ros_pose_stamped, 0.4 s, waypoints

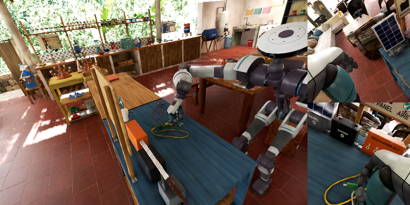R 706 -243 68, -2 18 -98, 100 1 -2, 0, tips 22 44 134, 28 65 135, 9 56 79. L 657 356 381, 0 0 -100, -100 0 0, 119, tips 21 14 152, 30 -130 154, 6 -130 154. Base. Camera 1157 395 676, -37 -79 -48, -87 48 -11
right_pose: {position: {x: 0.7061, y: -0.2432, z: 0.0679}, orientation: {x: -0.701, y: -0.707, z: -0.054, w: 0.071}}
right_gripper: {position: 0.0000}
right_thumb: {thumb_x: 0.0219, thumb_y: 0.0437, thumb_z: 0.1340}
right_index: {index_x: 0.0278, index_y: 0.0650, index_z: 0.1348}
right_middle: {middle_x: 0.0088, middle_y: 0.0558, middle_z: 0.0787}
left_pose: {position: {x: 0.6573, y: 0.3555, z: 0.3815}, orientation: {x: -0.707, y: 0.707, z: -0.001, w: 0.001}}
left_gripper: {position: 0.1190}
left_thumb: {thumb_x: 0.0215, thumb_y: 0.0137, thumb_z: 0.1519}
left_index: {index_x: 0.0299, index_y: -0.1296, index_z: 0.1536}
left_middle: {middle_x: 0.0058, middle_y: -0.1301, middle_z: 0.1545}
base: {forward: 0.0000, left: 0.0000, turn_left: 0.000}

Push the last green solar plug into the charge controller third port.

right_pose: {position: {x: 0.7457, y: -0.2707, z: 0.0701}, orientation: {x: -0.881, y: -0.463, z: -0.077, w: 0.050}}
right_thumb: {thumb_x: 0.0254, thumb_y: 0.0529, thumb_z: 0.1294}
right_index: {index_x: 0.0290, index_y: 0.0577, index_z: 0.1311}
right_middle: {middle_x: 0.0088, middle_y: 0.0550, middle_z: 0.0793}
left_pose: {position: {x: 0.6575, y: 0.3556, z: 0.3812}, orientation: {x: -0.707, y: 0.707, z: -0.001, w: 0.000}}
base: {forward: 0.0001, left: 0.0001, turn_left: 0.001}
